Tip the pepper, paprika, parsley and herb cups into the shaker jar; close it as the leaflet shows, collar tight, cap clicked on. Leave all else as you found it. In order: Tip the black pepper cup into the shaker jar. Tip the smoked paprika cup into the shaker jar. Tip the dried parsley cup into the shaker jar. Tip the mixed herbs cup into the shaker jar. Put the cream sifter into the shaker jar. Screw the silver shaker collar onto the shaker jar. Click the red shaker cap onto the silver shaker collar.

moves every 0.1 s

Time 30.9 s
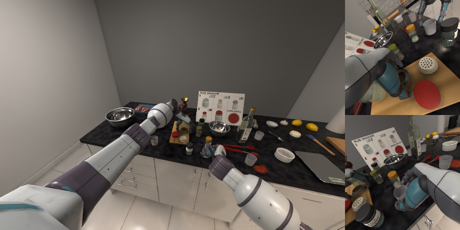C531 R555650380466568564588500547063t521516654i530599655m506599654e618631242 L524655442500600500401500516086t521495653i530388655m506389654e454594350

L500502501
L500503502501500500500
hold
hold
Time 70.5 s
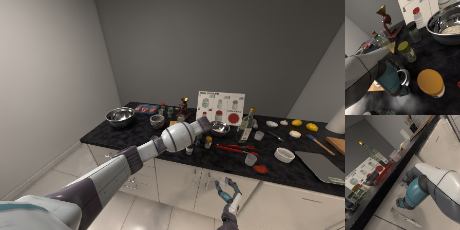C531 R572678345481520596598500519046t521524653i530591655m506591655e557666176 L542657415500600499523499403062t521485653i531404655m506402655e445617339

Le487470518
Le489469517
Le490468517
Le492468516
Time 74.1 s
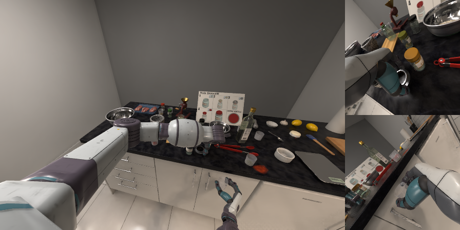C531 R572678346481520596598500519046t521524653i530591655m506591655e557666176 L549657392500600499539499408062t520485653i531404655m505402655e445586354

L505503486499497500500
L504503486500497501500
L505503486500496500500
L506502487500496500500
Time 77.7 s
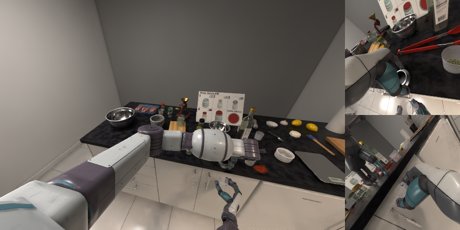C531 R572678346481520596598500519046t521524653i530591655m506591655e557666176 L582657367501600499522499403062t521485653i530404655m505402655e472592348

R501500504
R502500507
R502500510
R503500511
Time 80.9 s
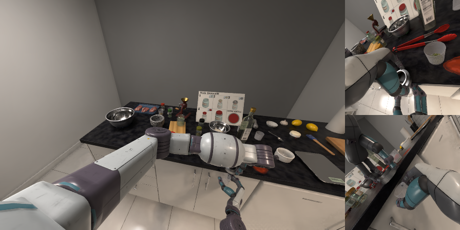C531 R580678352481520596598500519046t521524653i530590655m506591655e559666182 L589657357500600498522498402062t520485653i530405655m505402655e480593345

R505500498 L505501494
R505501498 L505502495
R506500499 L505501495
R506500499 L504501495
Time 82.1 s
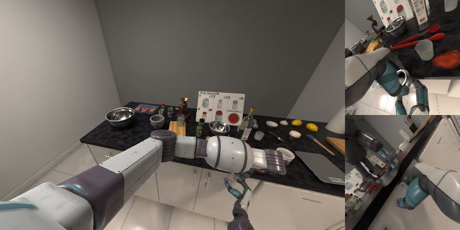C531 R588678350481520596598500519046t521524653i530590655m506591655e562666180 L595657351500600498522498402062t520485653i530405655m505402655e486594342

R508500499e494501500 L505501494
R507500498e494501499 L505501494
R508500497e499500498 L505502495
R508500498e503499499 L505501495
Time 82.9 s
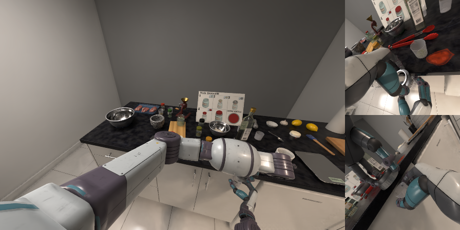C531 R595678348481520596598500519046t521524653i530590655m506591655e563665179 L599657346500600498522498402062t520485653i530405655m505402655e490595340

R508501498e506499499 L504501494
R508500499e505498499 L505501495
R508500499e505498499 L505501495
R507500498e505498499 L505501495
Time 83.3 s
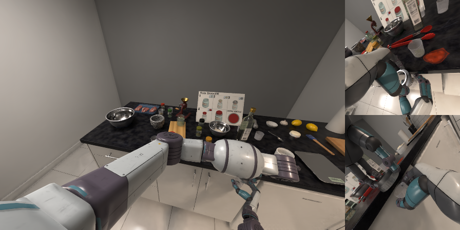C531 R598678348481520596598500519046t521524653i530590655m506591655e565665179 L600657344500600498522498402062t520485653i530405655m505402655e493595339

R507501497e505499498 L504502495
R507499498e505499499 L504501494
R506500499e505499499 L504501495
R505500499e504499500 L504501496t504464493m501515496
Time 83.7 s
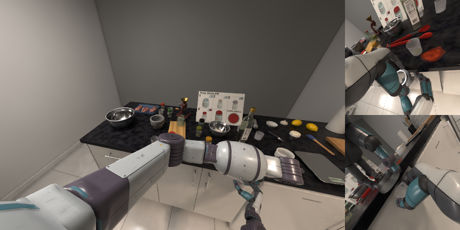C531 R601678346481520596598500519046t521524653i530590655m506591655e567664178 L602657342500600498522498402062t520485653i530405655m505402655e494596337

R504500499e502499500 L503500497
Re501500500 L502500497
R501500500
hold
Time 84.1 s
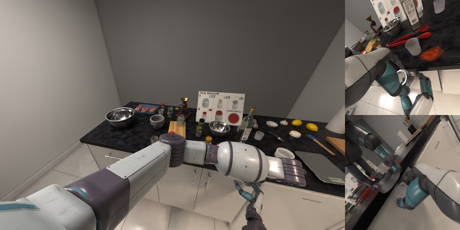C531 R602678346481520596598500519046t521524653i530590655m506591655e568664177 L603657341500600498522498402062t521485653i530405655m506402655e495596337

hold
hold
L500496500
L499492501
L493488504e495491506
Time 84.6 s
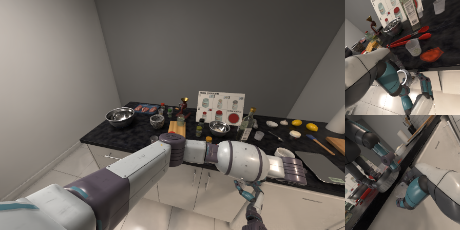C531 R602678346481520596598500519046t521524653i530590655m506591655e568664177 L603655341500600498522498402062t521485653i530405655m506402655e495595337

L485487508
L475488515501499500500
L468493519
L465495521500500501500e467495516
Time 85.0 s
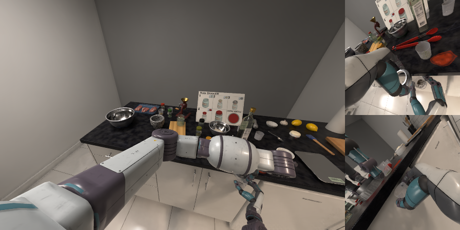C531 R602678346481520596598500519046t521524653i530590655m506591655e568664178 L593651347500600499522499403062t521485653i530405655m506402655e486593343

L467494520501500501500e468493515
L475496515e475495510
L484498509
L493499505
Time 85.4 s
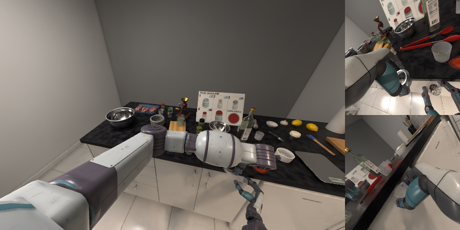C531 R602678346481520596598500519046t521524653i530590655m506591655e568664177 L582649353500600500522500403062t521485653i530405655m506402655e475591347

hold
hold
hold
L500494500
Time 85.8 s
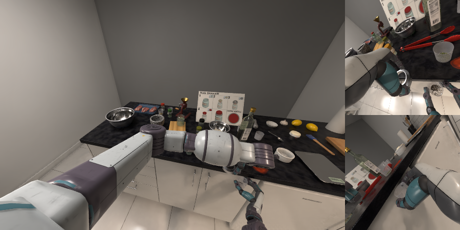C531 R602678346481520596598500519046t521524653i530590655m506591655e568664178 L582649354500600500522500403062t521485653i530405655m506402655e474591347

L499487500e500491504
L497476505e498474510
L492467511500499500500e495456515
L485460520500497500500e489436518
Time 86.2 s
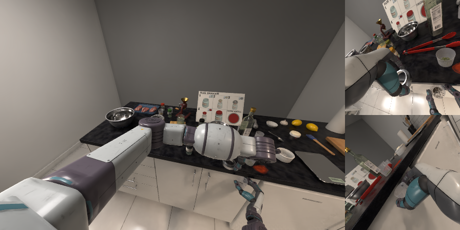C531 R602678346481520596598500519046t521524653i530590655m506591655e568664177 L580640356500600500523500403062t521485653i530405655m506402655e473580351

L478458527499495500500e484428518
L472458535499494500500e476443514
L469462540499494500500e471465509
L467469544499494500500e468479506
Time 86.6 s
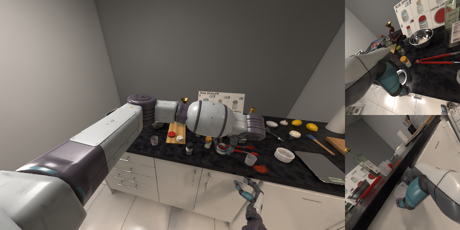C531 R602678346481520596598500519046t521524653i530590655m506591655e568664178 L569623370500600500530500405061t521485653i530405655m506402655e464557358

L465477546500494500500e468485505
L462489548500494501500e467492504
L461495550500494501500e468496503
L460497551500494500500e469497501
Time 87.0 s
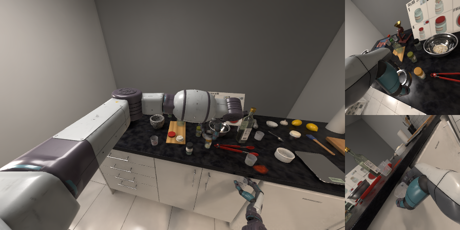C531 R602678346481520596598500519046t521524653i530590655m506591655e568664177 L554617391499600499539500408061t521485653i530405655m506402655e450553359

L460500551501495500500e470498500
L460500551501495500500e473498499
L460501550501495500500e476499499
L461503550501495500500e479500499
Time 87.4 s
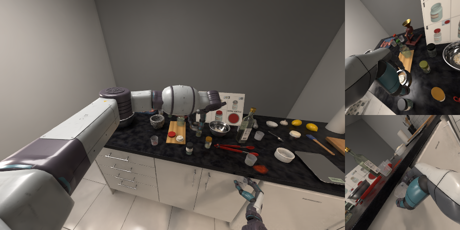C531 R602678346481520596598500519046t521524653i530590655m506591655e568664178 L537617413499600500546500411061t521485653i530405655m506402655e438552359

L462507549500494500500e483502499
R500500500 L465516546500494500500
L467526542501494500500
L470538538501495500500
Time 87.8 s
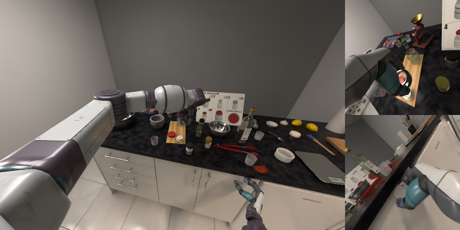C531 R602678346481520596598500519046t521524653i530590655m506591655e568664177 L524621431499600499552499415061t521485653i530405655m506402655e434555359

L472543536502495500500
L476544532502495500500
L479540527501495500500
L485529519501496500500
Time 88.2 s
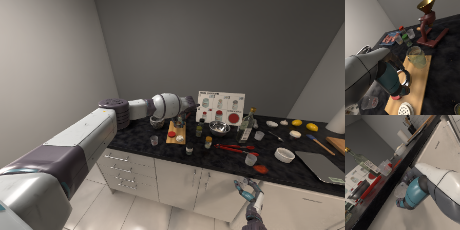C531 R602678346481520596598500519046t521524653i530590655m506591655e568664177 L512639446499600499559499419061t521485653i530405655m506402655e435565358

L491518512
L497509505
L500503501
hold
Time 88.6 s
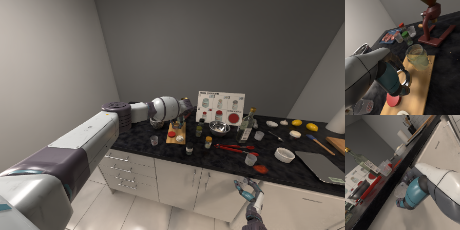C531 R602678346481520596598500519046t521524653i530590655m506591655e568664177 L509646451499600499561500421061t521485653i530405655m506402655e437568358

L500500500
hold
L500503500
L500505500
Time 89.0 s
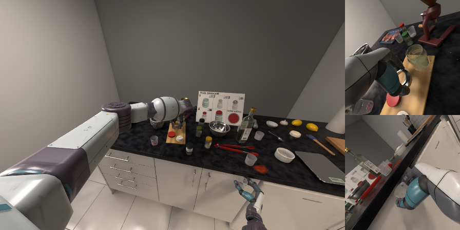C531 R602678346481520596598500519046t521524653i530590655m506591655e568664177 L508646451499600500561500421061t521485653i530405655m506402655e437568358

L500510500
L501514500
L501515499
L501513499
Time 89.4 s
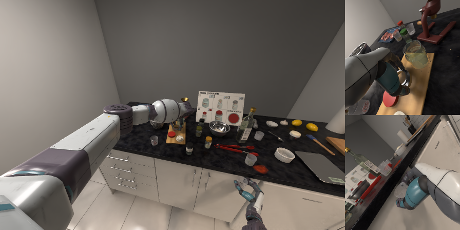C531 R602678346481520596598500519046t521524653i530590655m506591655e568664177 L509651451499600500561500421061t521485653i530405655m506402655e438571357

L500508500e502501499
L500506500e502499500
L499503501
L499503500
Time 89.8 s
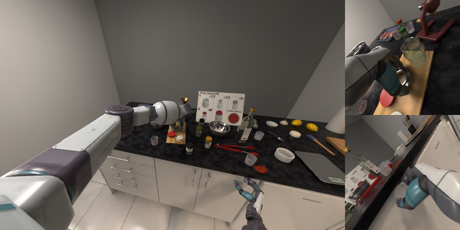C531 R602678346481520596598500519046t521524653i530590655m506591655e568664177 L509654451499600500561500421062t521485653i530405655m506402655e439572357

L500500500
L500501500
hold
Lt502464493
Lt501472496i500516497m500511498
Lt500491499i500505499m500504499
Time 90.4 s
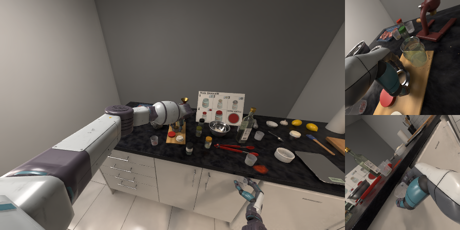C531 R602678346481520596598500519046t521524653i530590655m506591655e568664177 L509654451500600500561500421062t521485653i531405655m505402655e438572357

L500500500t500501500i500499500m500499500
hold
Li500499500
Lt501500500m500499500
Lt500502500i500497500m500497500
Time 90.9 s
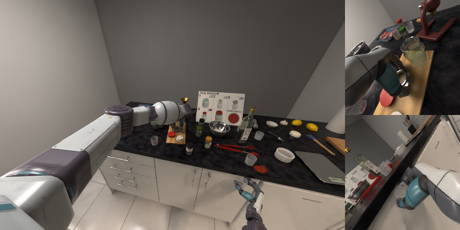C531 R602678346481520596598500519046t521524653i530590655m506591655e568664177 L509654451499600500561500421067t521488653i531402655m505400655e438572357

Lt500505500i499492500m500493500
Lt500507500i499488500m500491500
Li499490500m500492500
hold
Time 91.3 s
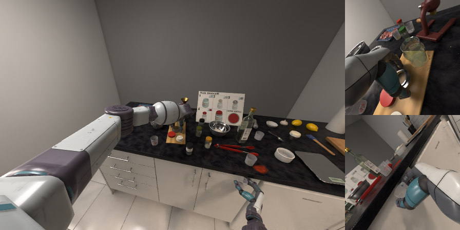C531 R602678346481520596598500519046t521524653i530590655m506591655e568664177 L509654451499600500561500421084t521494653i530391655m505390655e438571357

L500499500t501501500
R499500497 L500496500
R498500493 L500490500
R497500486e495498487 L500480500t500499500
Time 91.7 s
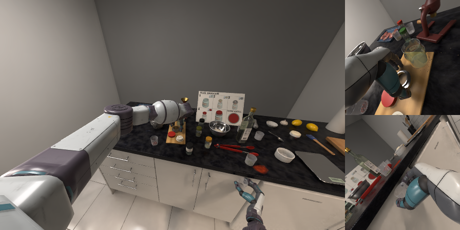C531 R601678344481520596598500519046t521524653i530590655m506591655e567664176 L509652451499600500561500421085t522495653i530390655m505390655e438571357

R496499481e494497482 L498471498501499499500
R495495479e497496479 L492468492502500498500
R495490480e502494479 L483471485503500496500
R496477485e514492482 L470479476505500493500
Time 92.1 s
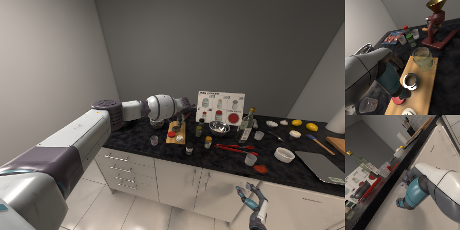C531 R599675336481520596598501519046t521524653i530590655m506591655e567662168 L504638447504600504561501421084t522494653i530390655m505390655e427565357

R497464491e525489487 L460487467508500489500
R498454496e534488493 L453497459509500488500
R499445501501500499500e538488500 L450498457509500487500
R498445506500500498500e538489509 L450501456509500486500
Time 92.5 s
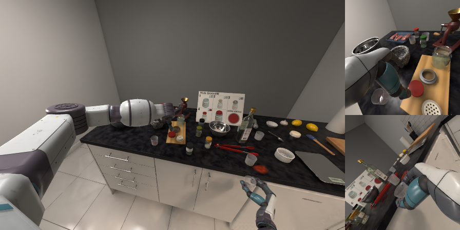C531 R598655334481520596598500519046t521524653i530590655m506591655e580657164 L485636431521596518561501421084t521494653i530390655m505389655e394564348

R495446512500500497500e534491518 L450502456510500486500
R491446521500499496500e530495530 L450501455510500486500
R487449527499498494500e526498539 L450502456509501487500
R484450532499498492500e522499548 L453503459509501488500
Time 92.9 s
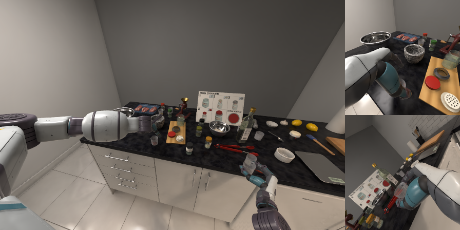C531 R595635342481522596598494520046t521524653i530590655m506591655e593654176 L467636415537588530561501421084t521494653i530390655m505389655e362564327

R483449535499498491500e520498554 L459501464508500489500
R483450536499498492500e517496557 L471502473506500491500
R483453536499498492500e514495559 L482502483503500494500
R481458539499498492500e509494560 L492501493
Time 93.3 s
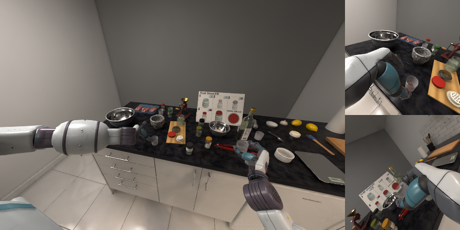C531 R587612359482527595595481523046t521524653i530590655m506591655e601653200 L454636403548579538562500421084t521494653i530390655m505389655e347561311

R479467542498498492500 L497501499500500499500
R477476547499498492500
R474487551499497491500e489495556
R472494553499497491500e487493554
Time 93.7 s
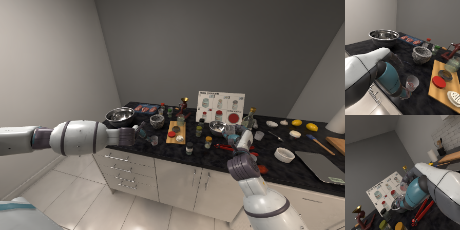C531 R577604379483531593591469527046t521524653i530590655m506591655e599651225 L453636403549578538562500421084t521494653i530390655m505389655e347560309

R472497554499498492500e484491553
R471500555499498492500e481490551
R471500555499498492500e480488550
R471500555499498492500e480486548
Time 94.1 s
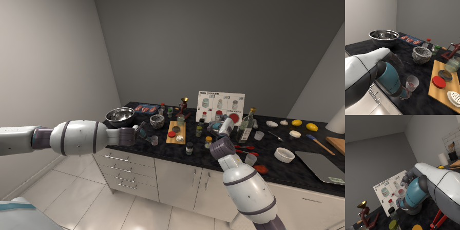C531 R566604400484534593587460530046t521524653i530590655m506591655e591647248 L453636403549578538562500421084t521494653i530390655m505389655e346560310

R471500555499498492500e479483547
R471500555499498492500e478481546
R471500555499498492500e477479545
R472504554499498491500e476478543
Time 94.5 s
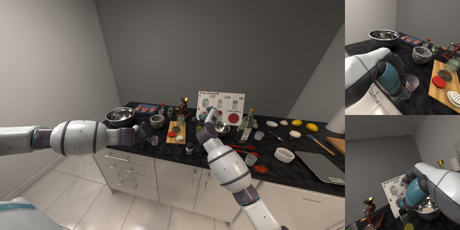C531 R553603427487538591580449533046t521524653i530590655m506591655e582638268 L453636403549578538562500421084t521494653i530390655m505389655e346560310

R472507553499497491500e474477540
R473515551498497491500e473477536
R474522549498498490500e472477534
R474530547498498490500e475474533
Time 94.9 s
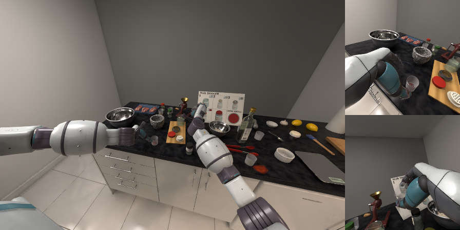C531 R542610450490542590570439537046t521524653i530590655m506591655e571628285 L453636403549578538562500421084t521494653i530390655m505389655e346560310

R474534545499497490500e484462536
R476532541499497490500e488453537
R481529536498497491500e482452535
R488524526498498493500e480463526
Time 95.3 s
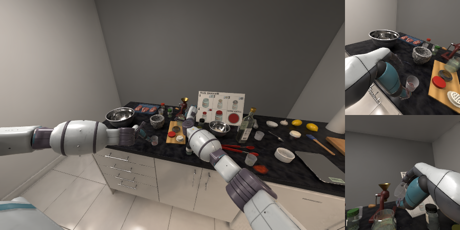C531 R534623467493545589559430540046t521524653i530590655m506591655e563610300 L453636403549578538562500421084t521494653i530390655m505389655e346560310

R493514516498499496500e483475517
R497508507e491488508
R499503502499500500500e498496503
Re501500500
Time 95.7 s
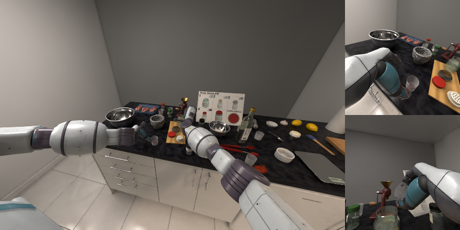C531 R532626470494546589557429541046t521524653i530590655m506591655e558603305 L453636403549578538562500421084t521494653i530390655m505389655e346560310

hold
hold
hold
hold
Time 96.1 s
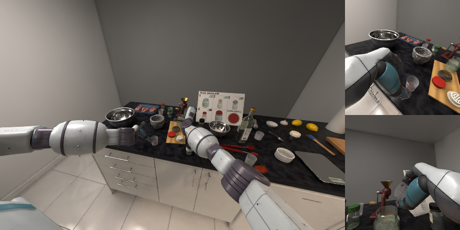C531 R532626470494546589558429541046t521524653i530590655m506591655e558603305 L453636403549578538562500421084t521494653i530390655m505389655e346560309

R499501500
hold
hold
hold
R498500501499499495500e502494502
